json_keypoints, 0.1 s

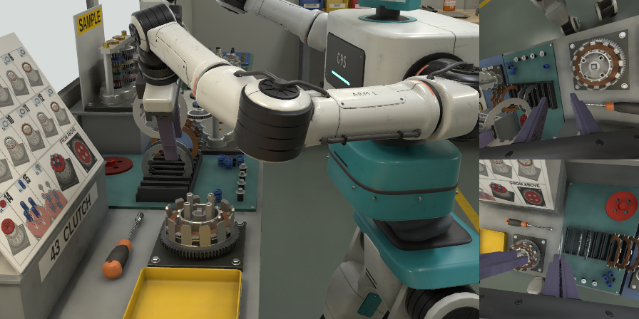R 472 -179 261, 3 17 -98, -20 -96 -17, 1. L 455 -38 183, -9 -43 -90, 18 88 -44, 47. Base. Camera 484 970 549, -14 -92 -37, -99 15 0
{"right": {"points": [467.6, -199.1, 379.2, 473.9, -168.3, 262.9, 469.7, -189.0, 259.1]}, "left": {"points": [466.1, 14.2, 290.5, 461.1, -8.4, 168.1, 448.9, -67.2, 197.8]}, "base": [0.0, 0.0, 0.000]}

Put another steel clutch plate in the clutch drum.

{"right": {"points": [463.0, -208.6, 371.0, 472.7, -161.2, 260.8, 469.0, -179.7, 254.3]}, "left": {"points": [482.0, 8.4, 299.6, 474.3, -31.8, 181.9, 463.4, -85.7, 220.1]}}
